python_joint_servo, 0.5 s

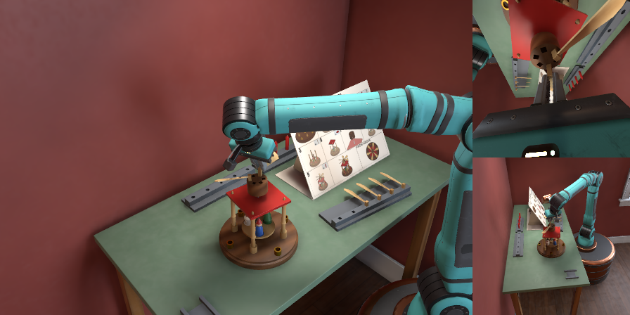R joints -44 0 93 -25 98 114, 526 319 265, 15 -44 -89, 95 32 0, 8. Camera -178 1022 961, 63 -55 -56, -68 -74 -4
arm.servo_j([-0.769, 0.005, 1.628, -0.439, 1.712, 1.993])
arm.gripper.move(0.008)

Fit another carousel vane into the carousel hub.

arm.servo_j([-0.769, 0.001, 1.650, -0.438, 1.695, 2.001])
arm.gripper.move(0.000)
